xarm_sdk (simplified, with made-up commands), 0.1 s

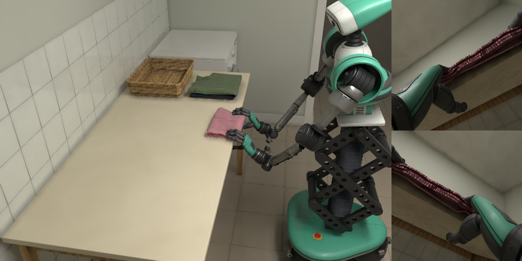R 547 -127 -22, 99 14 -7, 7 -1 100, 67, tips 15 6 124, 21 88 125, 4 88 126, -13 88 122, -28 90 109. L 552 65 -21, 98 -16 -7, -6 2 -100, 67, tips 15 -6 124, 21 -88 126, 4 -88 125, -13 -88 121, -28 -90 109. Base. Camera 353 1731 1046, 19 -84 -52, -98 -19 -4
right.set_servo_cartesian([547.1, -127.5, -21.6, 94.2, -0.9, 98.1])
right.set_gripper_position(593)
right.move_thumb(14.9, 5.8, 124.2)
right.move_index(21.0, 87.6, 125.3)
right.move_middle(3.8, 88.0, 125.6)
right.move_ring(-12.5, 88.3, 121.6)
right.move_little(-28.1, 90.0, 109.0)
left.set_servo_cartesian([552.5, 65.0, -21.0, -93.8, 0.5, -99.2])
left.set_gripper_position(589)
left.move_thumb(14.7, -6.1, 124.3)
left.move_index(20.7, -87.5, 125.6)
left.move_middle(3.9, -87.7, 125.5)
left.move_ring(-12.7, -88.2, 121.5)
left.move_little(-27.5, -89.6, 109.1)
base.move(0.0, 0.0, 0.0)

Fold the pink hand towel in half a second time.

right.set_servo_cartesian([544.7, -129.1, -25.1, 94.5, -1.0, 98.0])
right.set_gripper_position(462)
right.move_thumb(15.0, 5.8, 124.3)
right.move_index(20.9, 82.9, 125.4)
right.move_middle(4.8, 83.0, 124.5)
right.move_ring(-12.5, 88.0, 121.8)
right.move_little(-28.0, 90.0, 109.2)
left.set_servo_cartesian([549.3, 66.5, -23.4, -94.1, 0.5, -99.2])
left.set_gripper_position(457)
left.move_thumb(14.8, -6.1, 124.3)
left.move_index(21.1, -83.4, 125.4)
left.move_middle(3.9, -83.5, 125.0)
left.move_ring(-12.7, -87.7, 121.4)
left.move_little(-27.5, -89.6, 109.2)
